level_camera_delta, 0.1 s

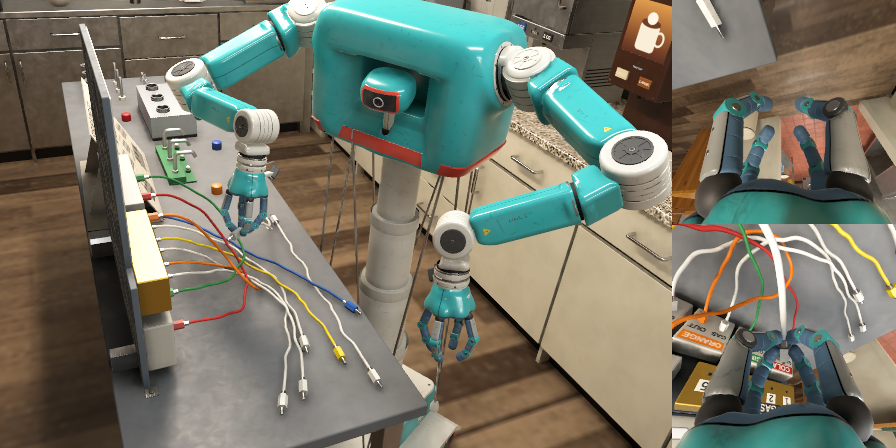R -149 683 1078, -11 97 -20, 27 -17 -95, 13, tips 0 -11 122, 11 0 122, 0 15 123, -16 0 123. L 243 741 805, 5 97 -23, 59 16 79, 37, tips 0 25 123, 26 0 123, 0 -25 123, -26 0 123. Base. Camera 881, 3 52 85, 100 -6 0

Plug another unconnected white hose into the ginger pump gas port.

R485513473499518500487t500523483i467500472m500464471r537500470 L501501500500500500499t500500500i500500500m500500500r500500500 B500500500
